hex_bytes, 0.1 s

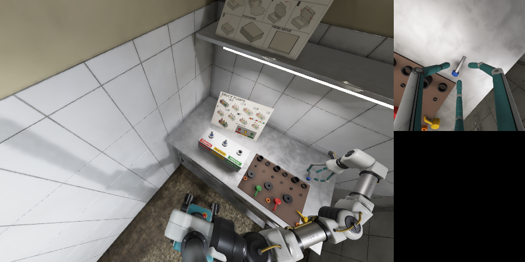R 809 933 238, 0 100 0, 80 0 -60, 55, tips 0 -35 204, 29 17 204, -29 16 203. Base. Camera 997, -1 84 54, 100 1 0

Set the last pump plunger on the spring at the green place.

8008008008008008001068007597DA88C84D7DB7778537DB800800800
